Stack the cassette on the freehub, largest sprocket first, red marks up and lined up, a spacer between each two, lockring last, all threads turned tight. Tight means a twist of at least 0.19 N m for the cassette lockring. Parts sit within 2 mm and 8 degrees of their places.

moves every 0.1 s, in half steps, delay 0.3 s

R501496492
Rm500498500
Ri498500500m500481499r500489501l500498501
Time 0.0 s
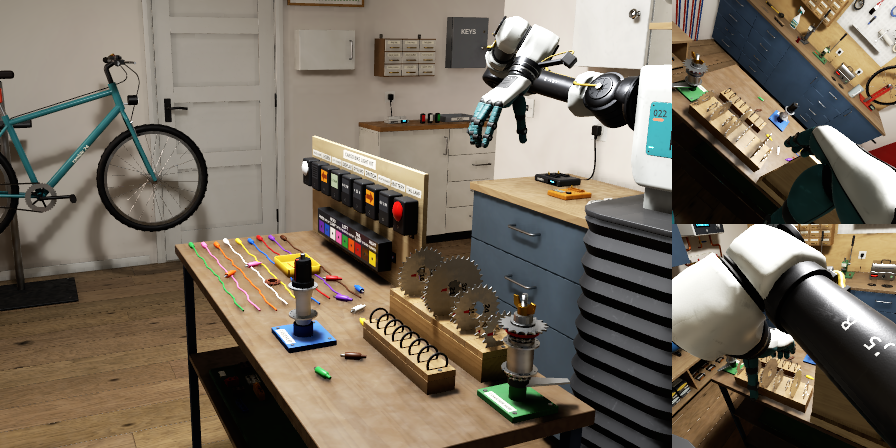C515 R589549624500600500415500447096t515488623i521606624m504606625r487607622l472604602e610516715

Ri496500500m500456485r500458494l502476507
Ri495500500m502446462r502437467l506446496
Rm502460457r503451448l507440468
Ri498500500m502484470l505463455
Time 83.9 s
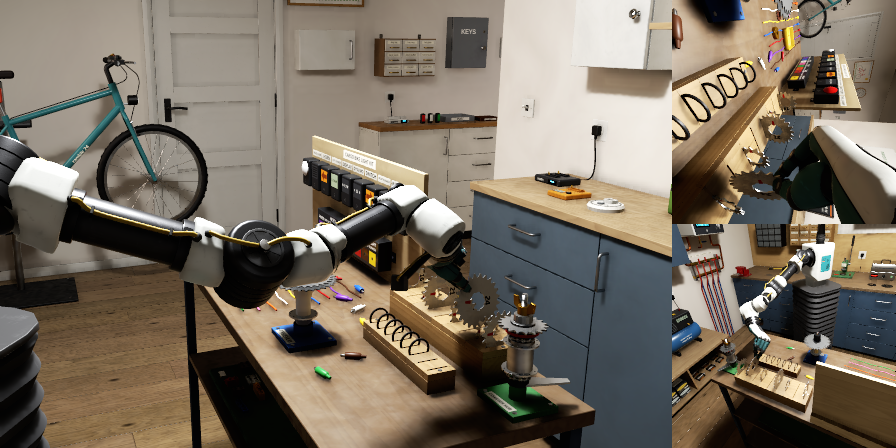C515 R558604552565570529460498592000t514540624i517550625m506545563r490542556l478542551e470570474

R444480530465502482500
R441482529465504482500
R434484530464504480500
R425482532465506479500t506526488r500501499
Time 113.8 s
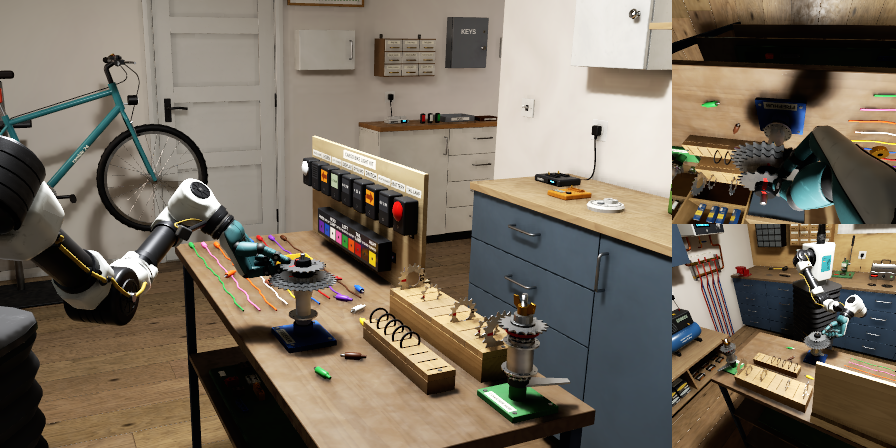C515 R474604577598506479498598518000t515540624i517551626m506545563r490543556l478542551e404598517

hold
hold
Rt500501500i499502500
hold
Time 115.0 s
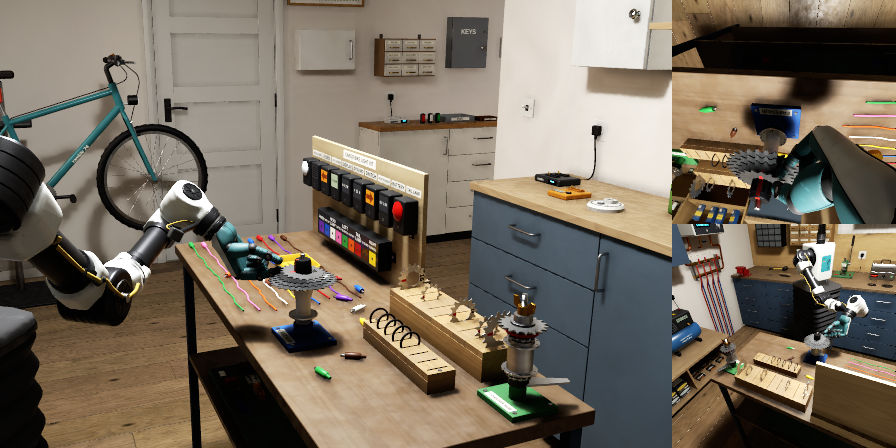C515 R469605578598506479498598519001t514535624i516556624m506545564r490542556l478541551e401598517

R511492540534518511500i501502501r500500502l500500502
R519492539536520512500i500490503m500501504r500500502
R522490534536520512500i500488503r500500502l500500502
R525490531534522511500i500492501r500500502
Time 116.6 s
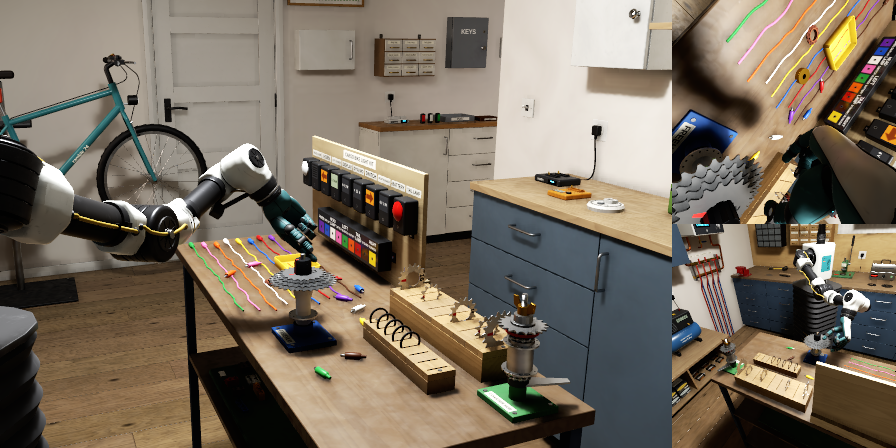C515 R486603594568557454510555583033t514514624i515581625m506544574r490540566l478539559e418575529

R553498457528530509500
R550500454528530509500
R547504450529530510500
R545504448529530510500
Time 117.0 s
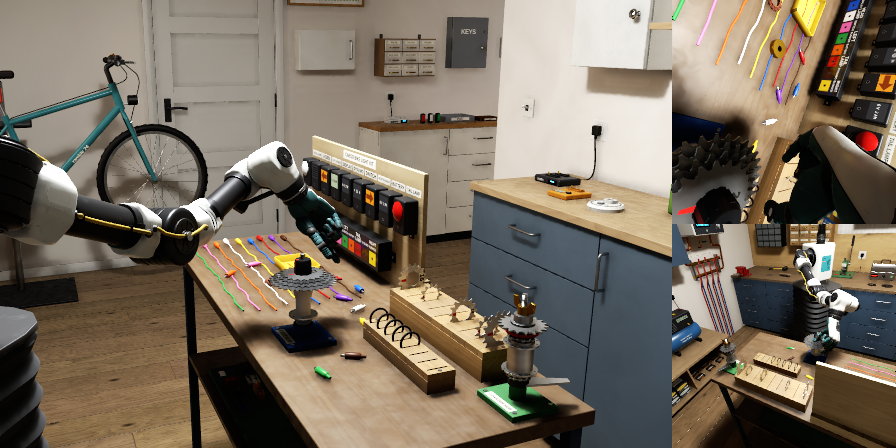C515 R497603589553570453524540588033t514514624i515581625m506544574r490540566l478539559e427576526

R543508448528530509500
R541510446526528510500
R537510447527528511500
R536510446527530511500
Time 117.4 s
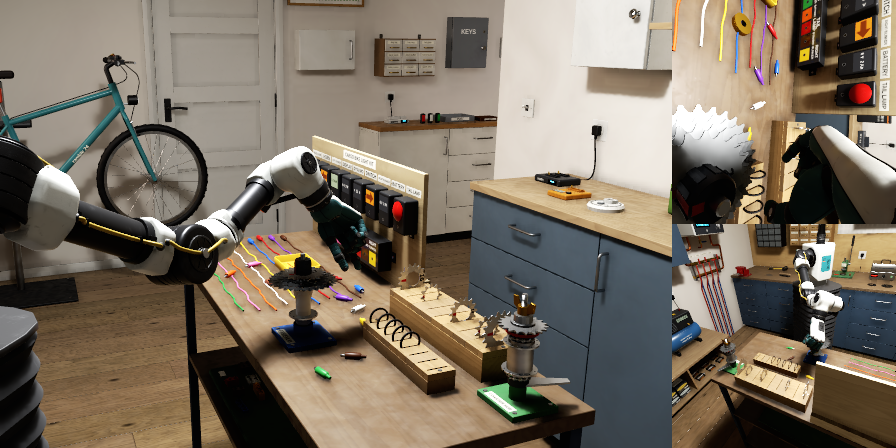C515 R507605580539582459541525588033t514514624i515581625m506544574r490540566l478539559e436581517

R534510447527530511500
R533512445527530511500
R531510449527530511500
R531512449527530511500
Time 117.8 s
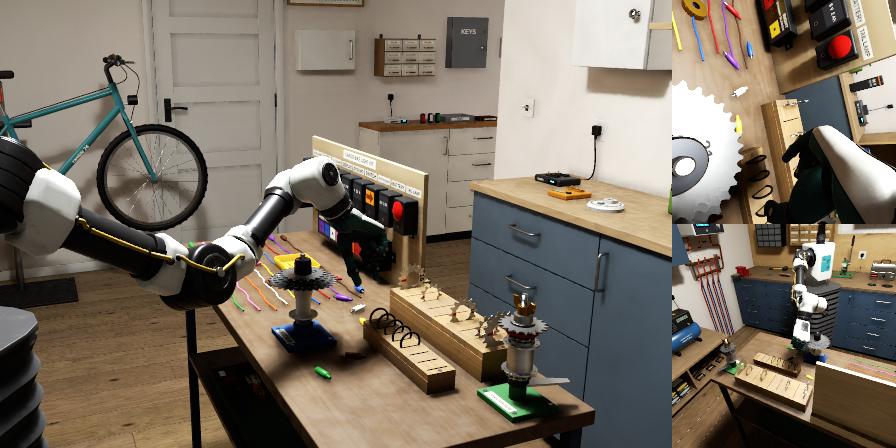C515 R515608569524592470558511580033t514514624i515581625m506544574r490540566l478539559e444586505

R532510451526530513500
R534512450526532513500
R535510451526532513500
R537510450523532512500
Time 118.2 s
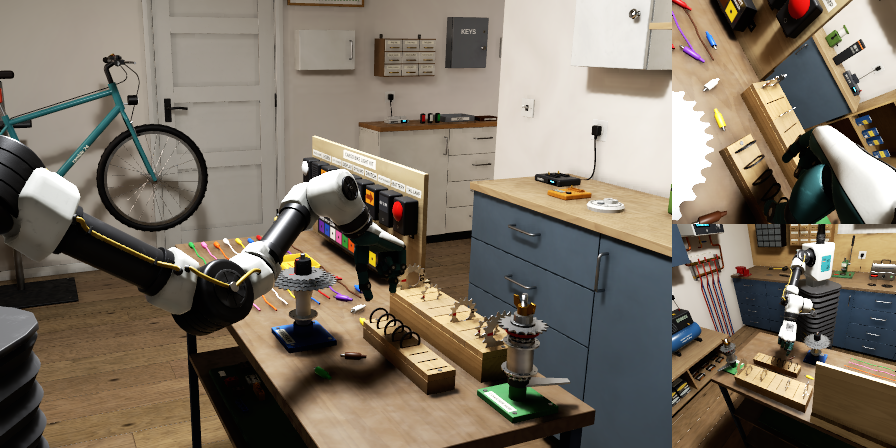C515 R521612560511598484573503568033t514514624i515581625m506544574r490540566l478539559e453589491

R539514450522532511500
R540520455520532509500
R528534467515522506500
R513540484
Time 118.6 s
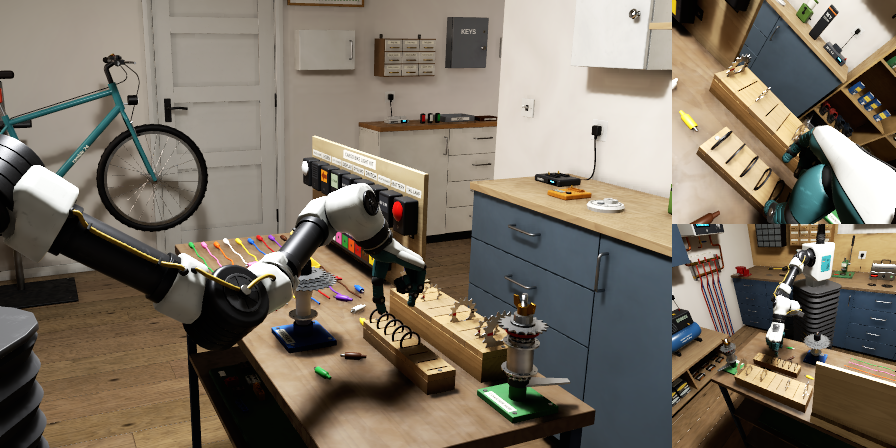C515 R529615551500600499586500551033t514514624i515581625m506544574r490540566l478539559e460587476

R501530494
R497510500500500500500
R497498500
hold
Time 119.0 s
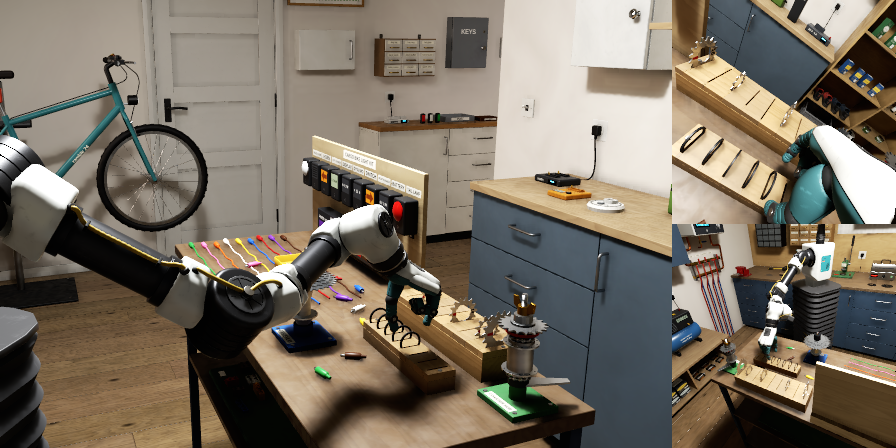C515 R534621546497600508592499540033t514514624i515581625m506544574r490540566l478539559e463586469

hold
R497508497
R497522497
R496532498
R497528500
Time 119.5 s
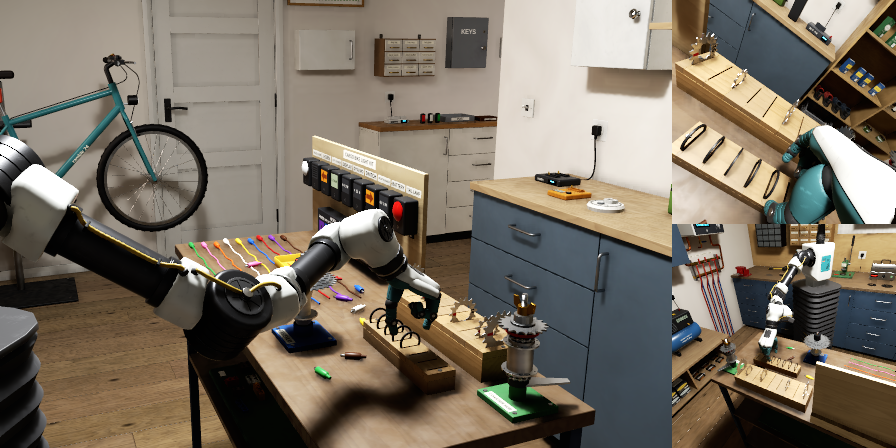C515 R534623546497600508592500540033t514514624i515581625m506544574r490540566l478539559e462587469

R497516500
hold
hold
Rt501505500i500495500
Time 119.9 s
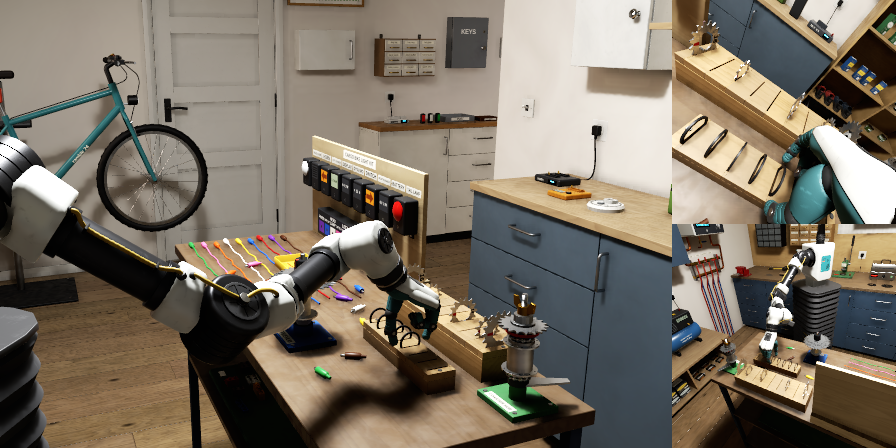C515 R534628546497600508592500540033t514514624i515581625m506544574r490540566l478539559e460589469

hold
Ri500495500
Rt500504500i500496500
Ri500496500
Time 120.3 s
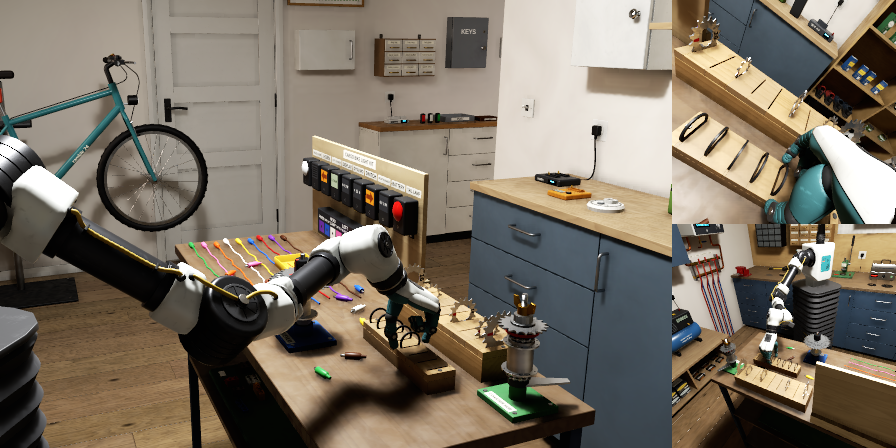C515 R534629546497600508592500540030t515516624i515578625m506544574r490540566l478539559e460589470

Rt500504500i500496500
Rt500502500i500498500m500500499r500500499
Rm500500498r500500498l501500499
Rm500500497r500500497l501500498
Rt500503499i500496499
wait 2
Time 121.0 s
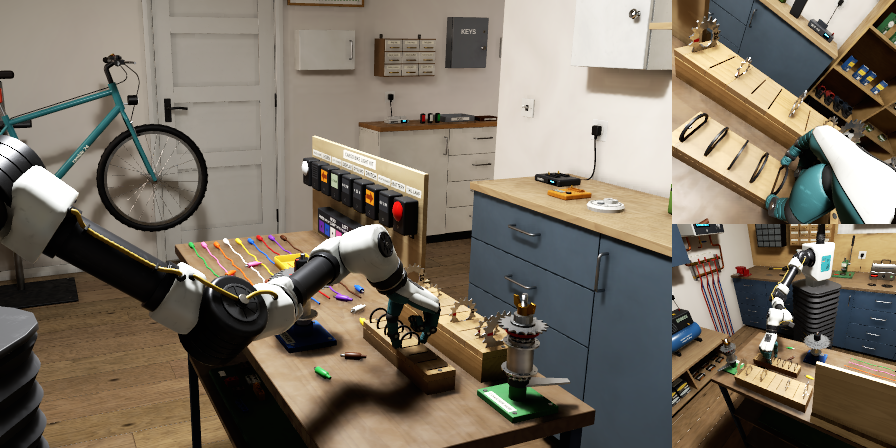C515 R534629546497600508592500540024t515519625i515574625m507544573r490540565l479539559e460589470

hold
R496484498
R496470498
R497454500
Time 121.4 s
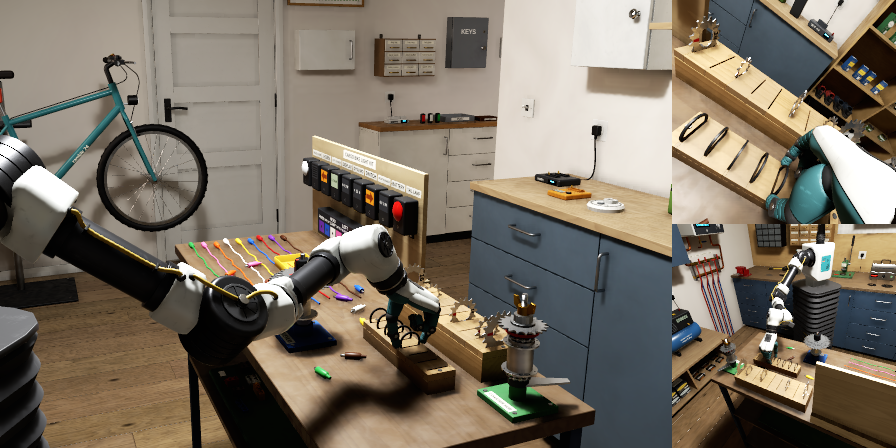C515 R534629546497600508592500540024t515519624i515573625m507544571r490540563l479539557e460589470

R496448501
R485440507492496493500
R473442514482494487500
R462452523474492480500
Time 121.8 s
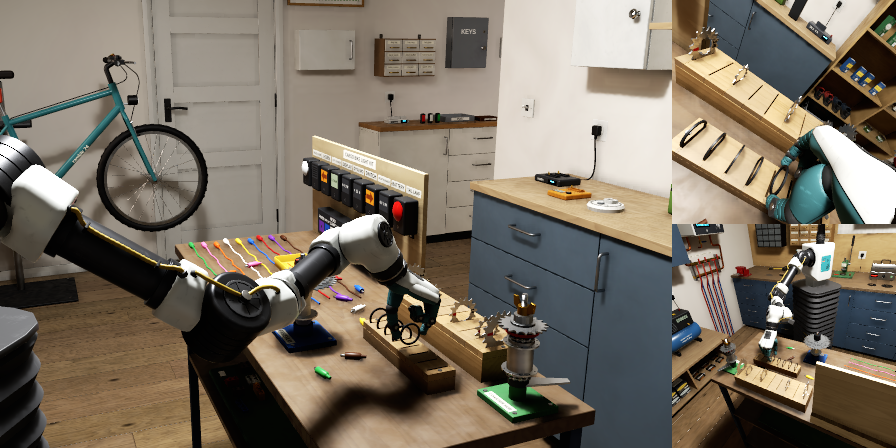C515 R534624546497600508592499540024t515519624i515573625m507544571r490540563l479539557e461588469

R457464527470492478500
R456470528466492476500
R456470528466494476500
R454470529466496476500
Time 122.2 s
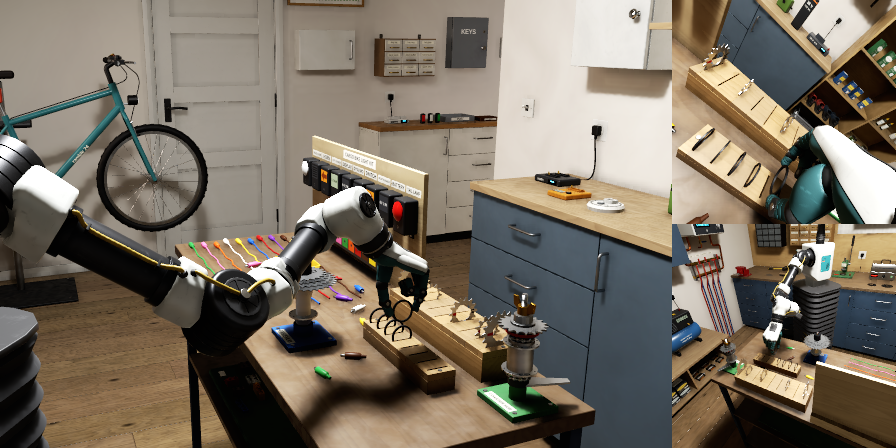C515 R529614549507600495590496544024t515519624i515573625m507544571r490540563l479539557e460588474

R453470530466496476500
R448470534466496476500
R445468534464494478500
R442468536464494478500
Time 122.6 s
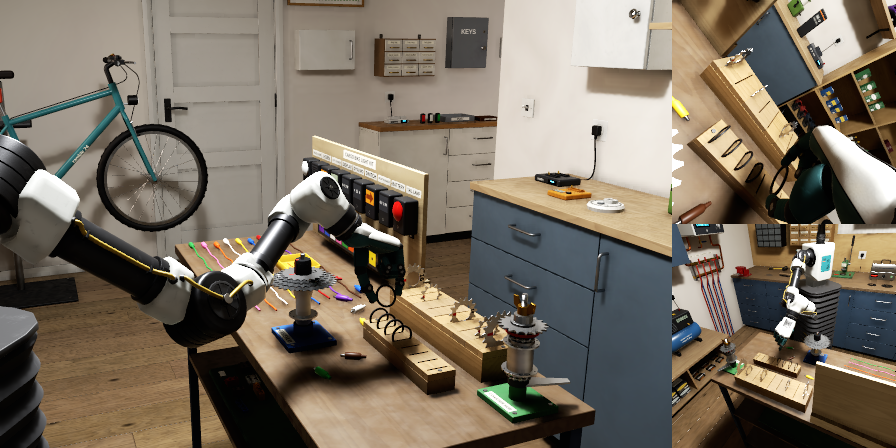C515 R522609553521595476587493548024t515519624i515573625m507544571r490540563l479539557e450593489

R444468535466494476500
R444468535466492476500
R445468534466492476500
R445470531467492478500
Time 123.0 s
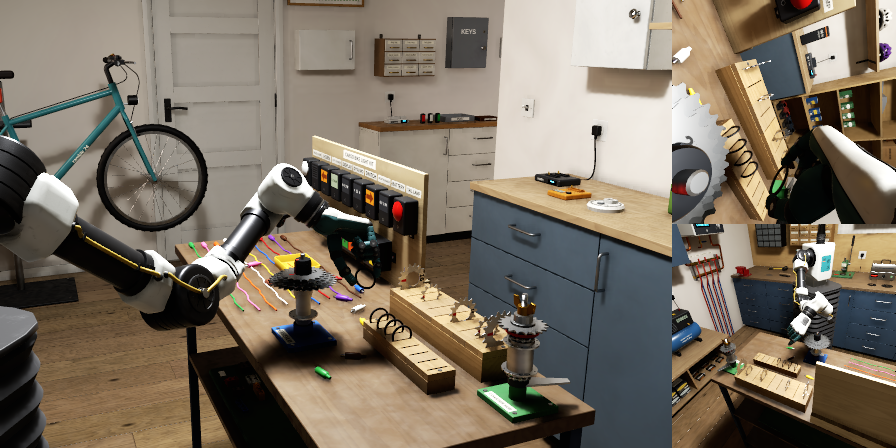C515 R511603560538580453584492554024t515519624i515573625m507544571r490540563l479539557e438594504

R445474527467494478500
R445474524466494476500
R448478521466494476500
R448480521464496478500
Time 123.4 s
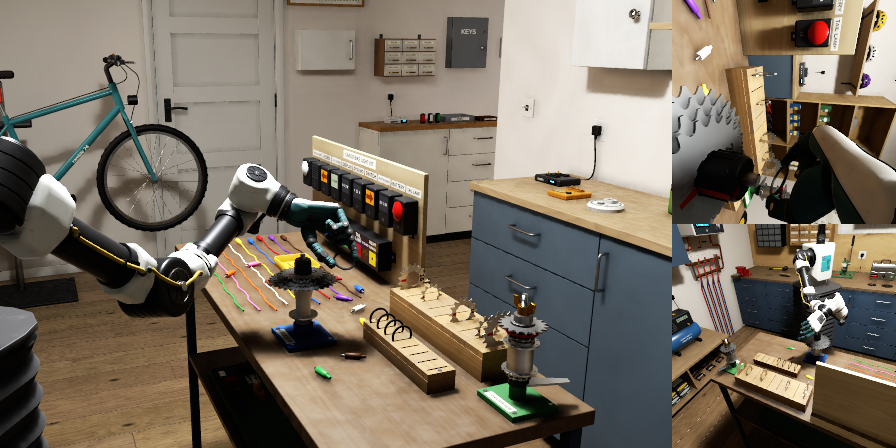C515 R501597566551561439580492560024t515519624i515573625m507544571r490540563l479539557e426593513

R449482520465496479500
R449488523465494479500
R452496523467494478500
R459512520472494481500
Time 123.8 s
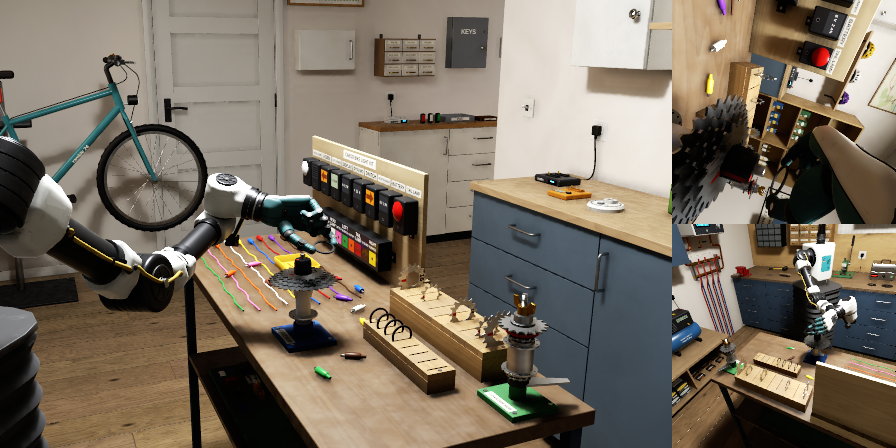C515 R492592571561536429577495564024t515519624i515573625m507544571r490540563l479539557e418593518

R471528515479496486500
R483540508
R493540501496498498500
R497526497
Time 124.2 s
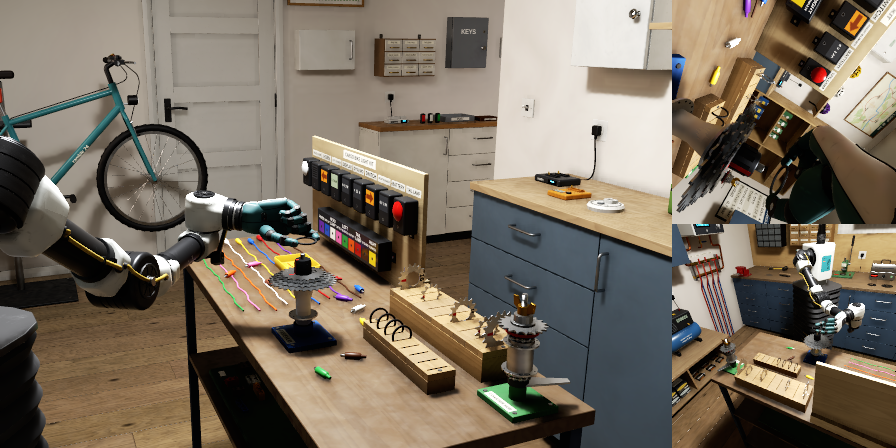C515 R483592576567512427574499568024t515519624i515573625m507544571r490540563l479539557e412593520

R497510497500500500500
hold
hold
hold
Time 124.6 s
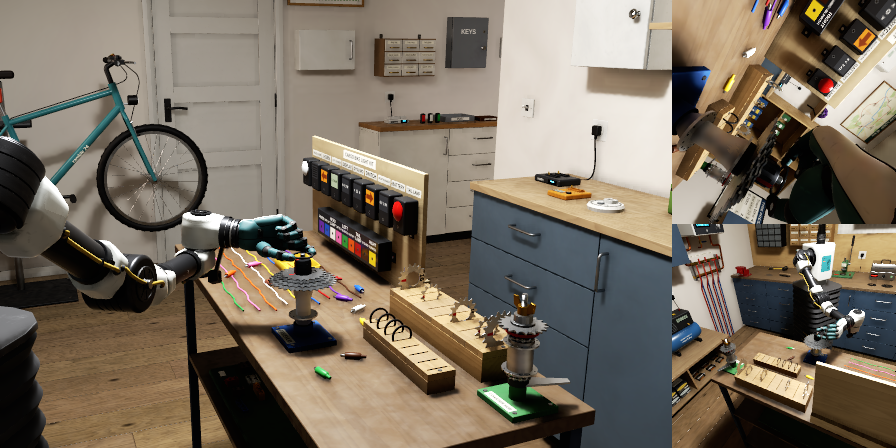C515 R482599576568508427573500568024t515519624i515573625m507544571r490540563l479539557e410594520

R497502497
R499510496
R499514496
R499512498
R499506498
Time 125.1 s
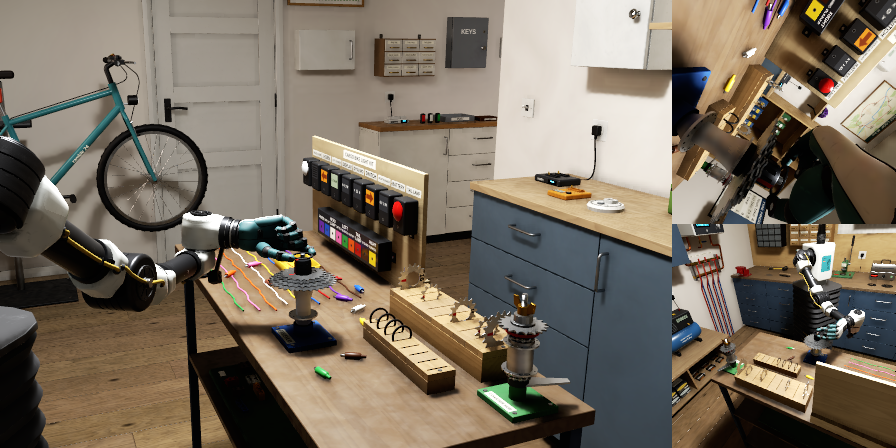C515 R482600576568508427573500568024t515519624i515573625m507544571r490540563l479539557e410593520

hold
R499496498
R497496500
hold
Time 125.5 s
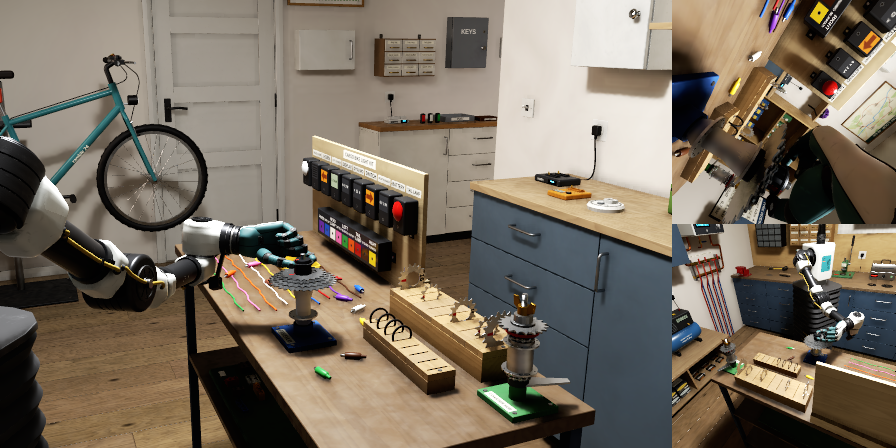C515 R482602576568508427573500568024t515519624i515573625m507544571r490540563l479539557e410594520

R495498497
R495508497
R497518497t499503500i501497500m500500499r500501499l500500499
R499514498
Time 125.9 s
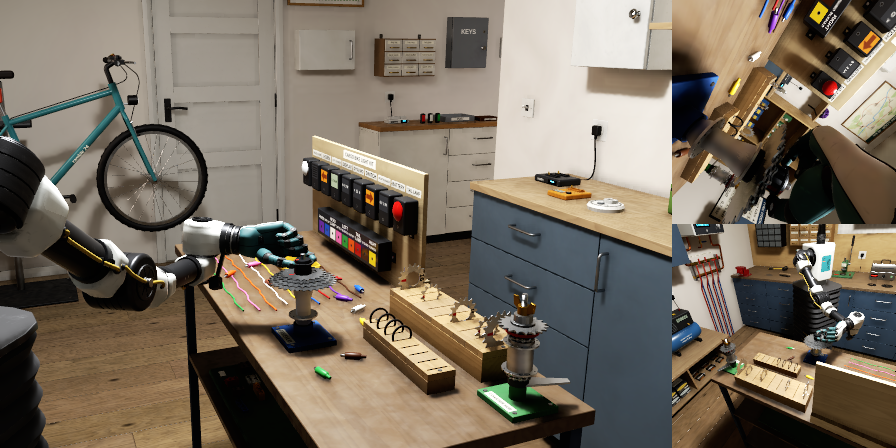C515 R482602576568508427573500568024t515519624i515573625m507544571r490540563l479539557e410593520

R499504498
hold
hold
Rt500502500i500499500
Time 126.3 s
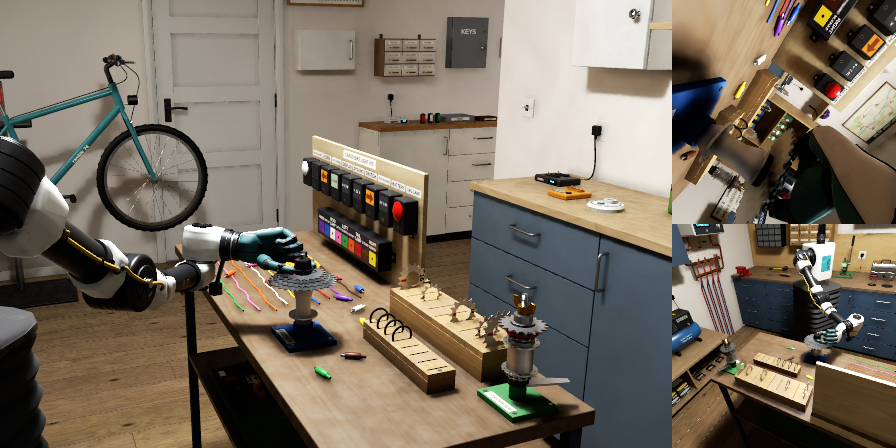C515 R482606576568508427573500568024t514519624i515573625m507544570r490541562l479539556e410593520

Rt501500500i499500500
Rt500498500i500502500
Rt500495500i500504500
hold
Ri500503500m500500501r500500501l500500501
Rm500500503r500500502l500500502
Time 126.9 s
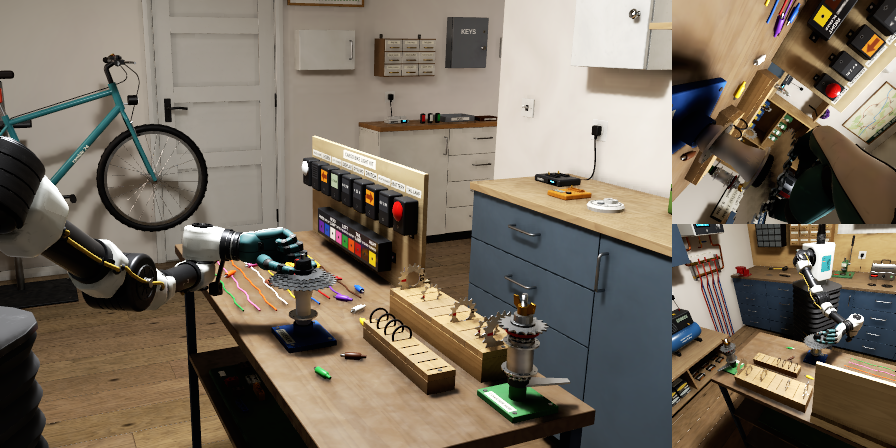C515 R482606576568508427573500568026t515518624i515574625m507544570r490541562l479539556e410593520

Rt501500500
R493486503t501499500i500502500m500500502r500500502l500500502
R484468513m500500501
R478442520t500512500i500488500m500500501r500499502
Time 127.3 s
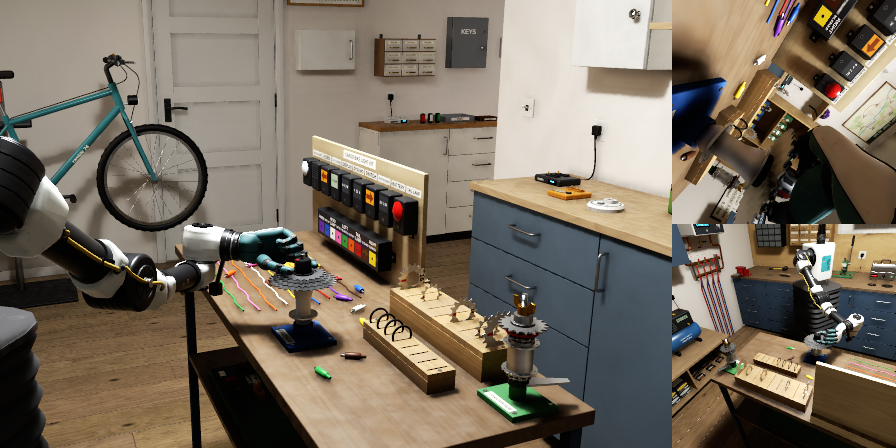C515 R482606576568508427573500568031t514514624i515578625m507544571r490541563l479539557e410593520

R475418523i500488500
R480410516t500512500i500488500
R488422507t500502499i500497499r500500499
R496448498t500502499i500497499m500500498r500501498l500500499
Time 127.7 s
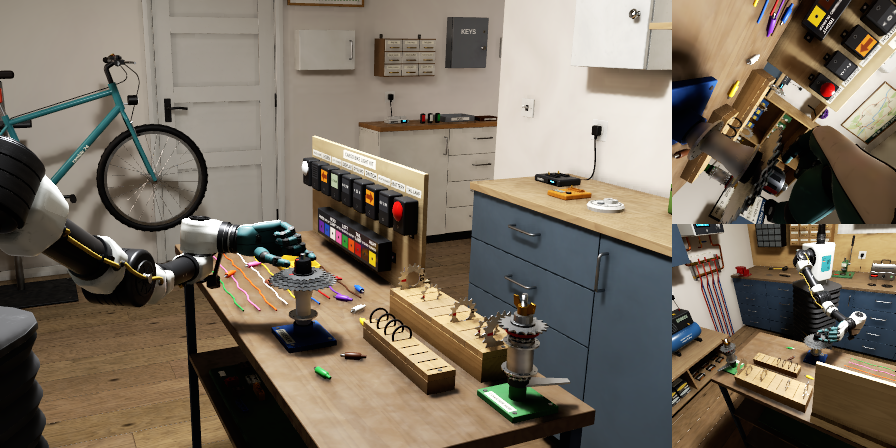C515 R480601579568508427573500568029t515516625i515577626m507544574r490541565l478539559e409591522

Rt500500499i500498500m499500500r499500500l501500500
R497490497499500498500t500502500i500497500m500500499r500500499l501500499
Rm500500499r500500499
Rm500500498r500501498l500500498
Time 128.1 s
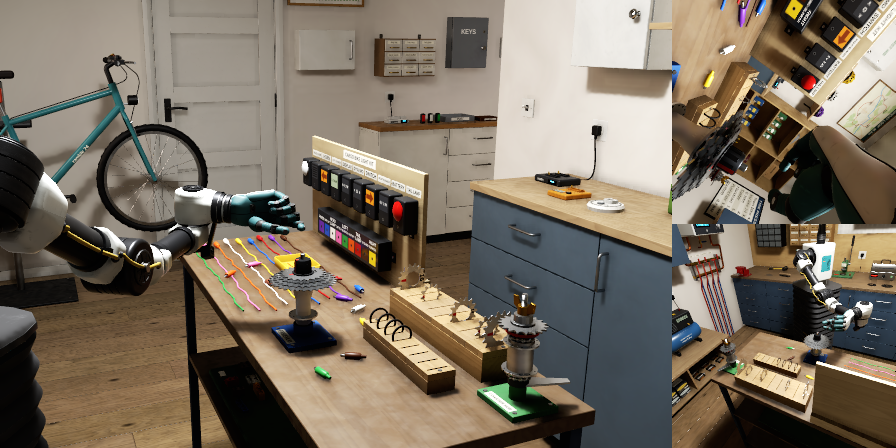C515 R478586581568508427573500568014t515526624i515566625m507544573r490540565l478539559e408588524

Rt500499500i500500501m500500502r500500501l500500501
Rt500501500i500499500m500500501r500500501l500500501
Rm500500502r500500502
Rt500501501i500501500l500500501
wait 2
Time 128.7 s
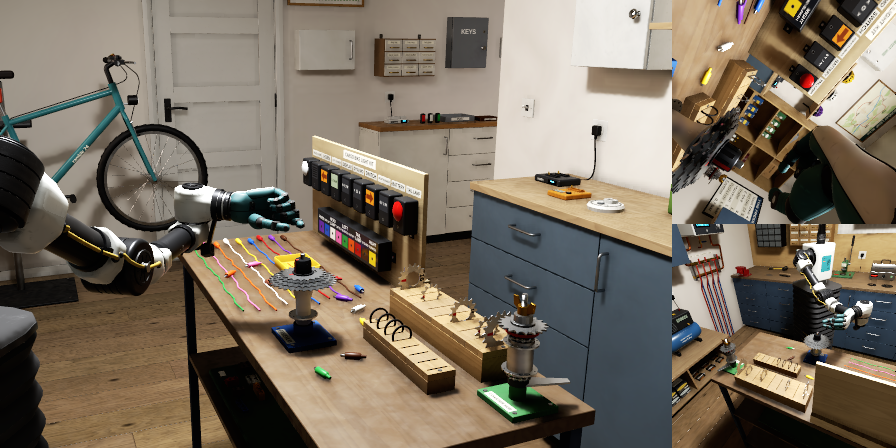C515 R478586581568507427573500568010t515528624i515563625m506543573r490540565l479539559e408588524

hold
B501500500
B506497497
B515493492
R501500502 B525488487
B533484484
